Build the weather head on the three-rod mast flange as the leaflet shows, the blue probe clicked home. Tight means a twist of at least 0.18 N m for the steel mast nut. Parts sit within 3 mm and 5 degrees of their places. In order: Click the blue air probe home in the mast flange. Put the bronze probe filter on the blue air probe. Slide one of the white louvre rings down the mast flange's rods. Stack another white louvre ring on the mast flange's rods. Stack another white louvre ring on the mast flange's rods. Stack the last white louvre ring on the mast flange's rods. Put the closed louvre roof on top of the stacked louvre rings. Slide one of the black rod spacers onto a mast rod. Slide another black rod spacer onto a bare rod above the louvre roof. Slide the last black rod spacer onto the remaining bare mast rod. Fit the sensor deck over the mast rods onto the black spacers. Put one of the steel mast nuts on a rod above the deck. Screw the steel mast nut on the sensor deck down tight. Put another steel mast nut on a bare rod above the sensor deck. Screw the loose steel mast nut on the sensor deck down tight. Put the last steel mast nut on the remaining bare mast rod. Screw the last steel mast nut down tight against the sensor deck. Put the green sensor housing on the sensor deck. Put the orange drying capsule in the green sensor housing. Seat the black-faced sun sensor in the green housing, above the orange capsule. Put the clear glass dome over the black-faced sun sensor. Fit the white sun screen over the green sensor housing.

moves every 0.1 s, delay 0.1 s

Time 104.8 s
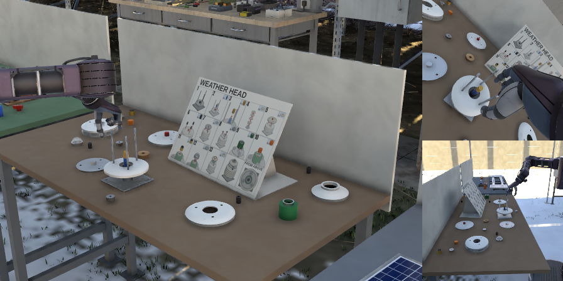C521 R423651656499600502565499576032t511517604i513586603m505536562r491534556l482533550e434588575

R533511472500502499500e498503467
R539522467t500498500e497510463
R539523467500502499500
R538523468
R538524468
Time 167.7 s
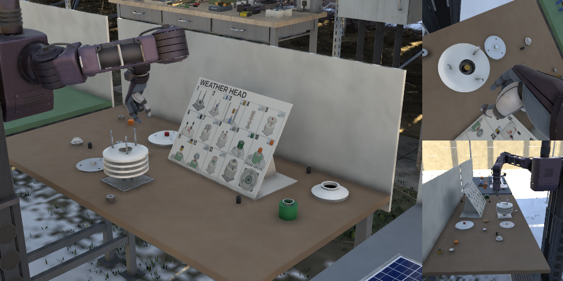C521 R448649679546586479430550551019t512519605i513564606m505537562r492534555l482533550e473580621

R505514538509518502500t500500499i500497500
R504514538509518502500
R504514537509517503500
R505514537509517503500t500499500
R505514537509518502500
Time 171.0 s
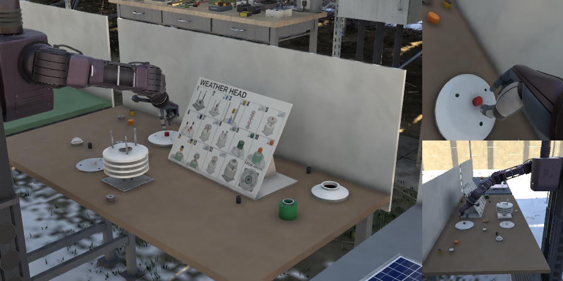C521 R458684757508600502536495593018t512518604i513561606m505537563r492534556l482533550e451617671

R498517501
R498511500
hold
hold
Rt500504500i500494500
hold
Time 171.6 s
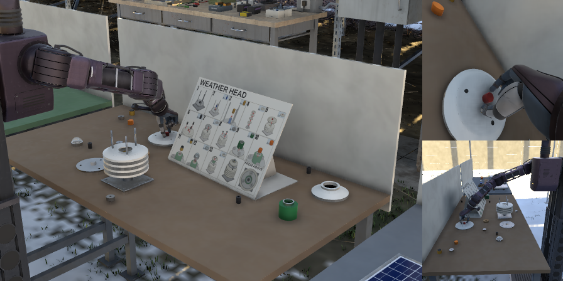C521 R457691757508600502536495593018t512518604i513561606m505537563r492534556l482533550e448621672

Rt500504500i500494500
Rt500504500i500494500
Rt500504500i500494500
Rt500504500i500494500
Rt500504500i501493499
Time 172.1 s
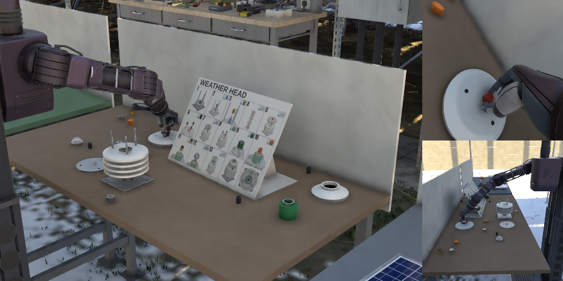C521 R457691757508600502536495593009t513524604i513553606m505537563r492534556l482533550e448621672

Rt500502499
Rt501508497i502490496m500500498r500500498l500500498
Rt501514495i502485494m500500497l501500498
Rt501516495i502486494r500500497
R498493500t502516496m500500497l501500498
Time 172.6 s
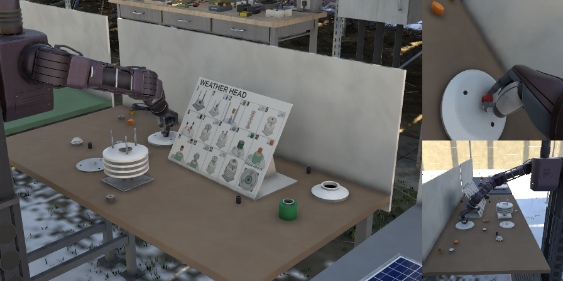C521 R457691757508600502536495593006t512524604i513549605m505537561r492534554l482533549e448621672

R499487499m500500497r500500498
R499484499r500500498l500500498
R499486500m500500497r500500498l500500498
R499491500
Rm500500498r500500498l500501498
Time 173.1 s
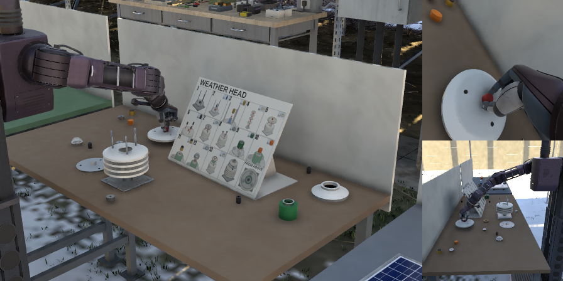C521 R457685757508600502535495593006t513525604i513550605m506537557r492533552l482533546e450618671

Rm500500498r500500498
hold
Rm500500498r500501498l500501498
hold
R498500500
hold
Rm500501499r500501499
hold
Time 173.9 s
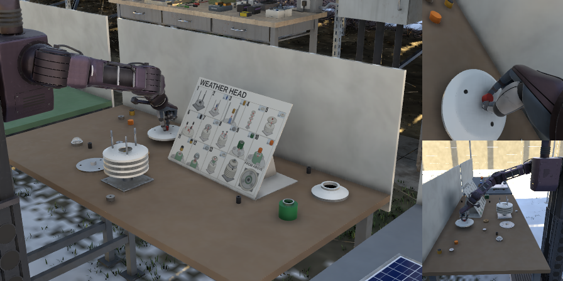C521 R457685757508600502536495593006t513525604i513550605m506537553r492534548l482535543e451617671

hold
R497490496500497500500
R496480490500494500500
R494478480500489500500r499501500
R492480473500484500500e526480473
R490481469500481500500
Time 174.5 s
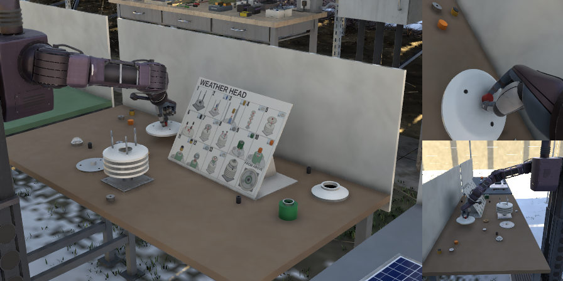C521 R456679753508600503527495596006t513525604i513550605m506538553r492535547l482535543e457613666

R489482468500480500500
R489482468499480500500
R490482469499481500500
R490481469499481500500
R489481469499480500500
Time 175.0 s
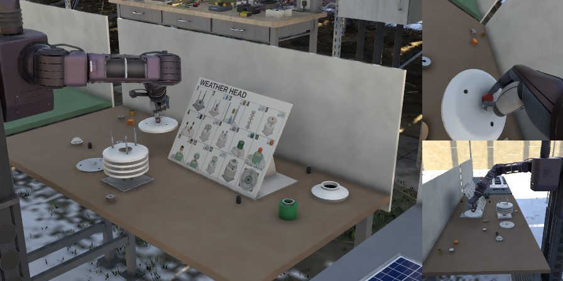C521 R451669736507600506493495600006t513525604i513550605m506538553r491536547l482535543e468603650

R489482469499480500500e509475477
R489482469499481500500
R489481469499481501500
R489481469499480501500
R490482469499480500500
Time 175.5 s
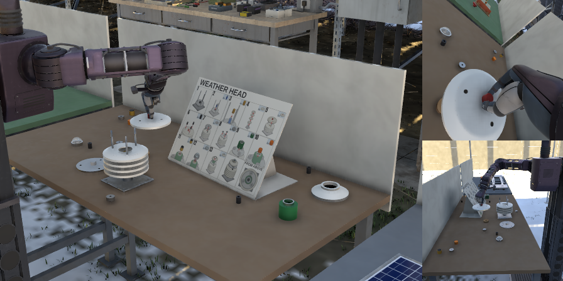C521 R447661722506600507462496592006t513525604i513550605m506538553r491536547l482535543e473592637

R490481469500480500500
R489481469500481500500
R489482469499480500500
R490482469499480500500
R490482469499480501500
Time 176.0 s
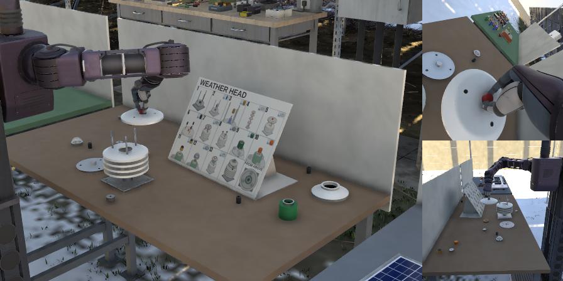C521 R442650703503600508430496571006t513525604i513550605m506538553r491536547l482535543e475591623

R490482470499481500500e499496482
R489482470499481500500e499495482
R489482470499480500500e498494484
R490482469499480500500
R490482469499481500500
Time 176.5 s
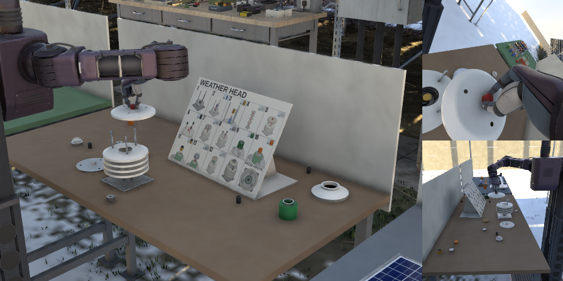C521 R437641687500600508409497542006t513525604i513550605m506538553r491536547l482535543e474589613

R490481470499481500500
R491484474499480500500
R493490479499481500500
R494507483499487501500
R494522486499494501500
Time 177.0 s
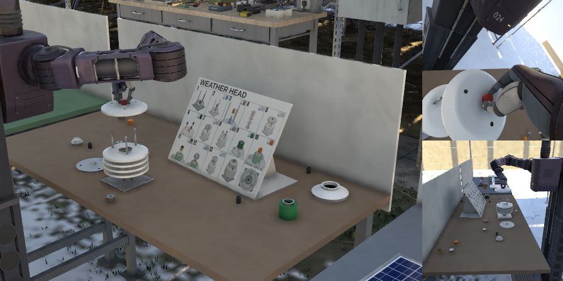C521 R433633672498600507400497508006t513525604i513550605m506538553r491536547l482535543e473587607

R496531491499498500500e500509494
R498531497
R499520500
R499507501
hold
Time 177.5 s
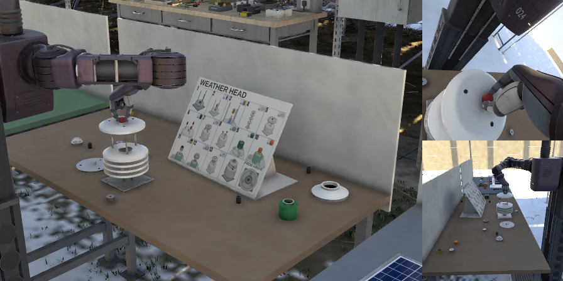C521 R431646668497600506400497503006t513525604i513550605m506538553r491536547l482535543e473592605

hold
hold
hold
R499499501
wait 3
R501503500500499499500
R502507500501499499500
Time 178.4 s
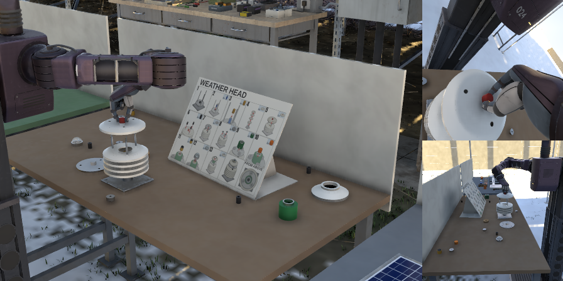C521 R431646668497600506400497503006t513525604i513550605m506538553r491536547l482535543e473592605

hold
hold
R499500500
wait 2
R499500500
R499502500
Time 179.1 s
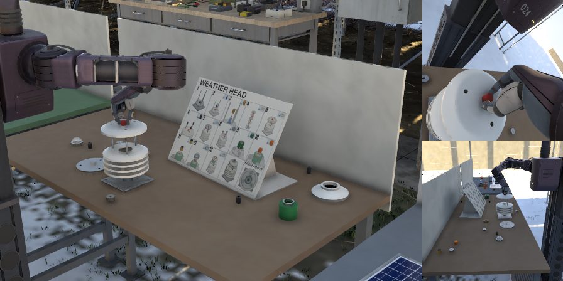C521 R432648668498600507400497502006t513525604i513550605m506538553r491536547l482535543e473593605

R499505500500499500500
R498507501
R498505501
hold
hold
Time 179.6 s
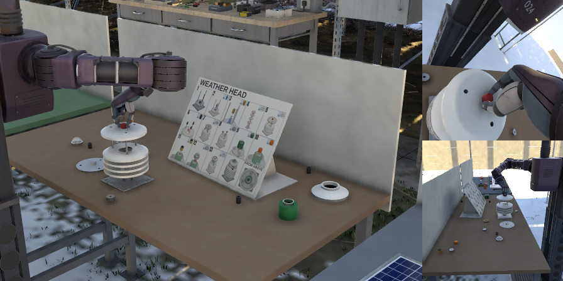C521 R432650668497600507400497501006t513525604i513550605m506538553r491536547l482535543e473594606

Rt501516494i502487495
R499501500
R499507500
R500514500500501499500
R499520500t501514496i502485495
R499524500
